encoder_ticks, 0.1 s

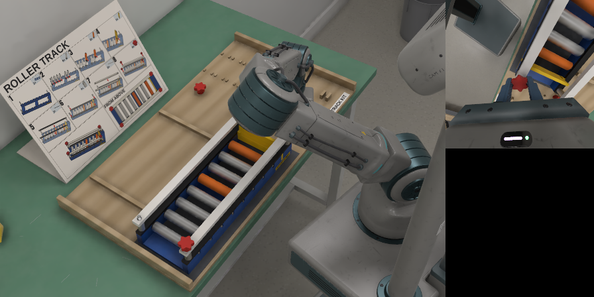R joints -63 50 -85 137 63 59 164, 393 -18 941, 0 0 -100, 74 67 0, 31. Torso joints 538. Base. Camera -303 790 2088, 50 -42 -76, -68 -73 -4
1331,2614,1085,3603,2765,2717,3914,31,538,0,0,2048

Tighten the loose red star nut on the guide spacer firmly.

1330,2618,1083,3603,2767,2720,3930,1,538,0,0,2048
